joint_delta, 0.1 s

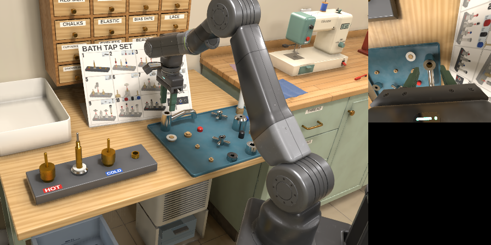R joints 34 50 64 0 67 -83, 528 -393 112, 0 0 -100, 75 -66 0, 54. Torso joints 426. Camera 159 769 760, 22 -83 -51, -95 -30 9

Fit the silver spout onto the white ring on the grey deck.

R500498503500496500500
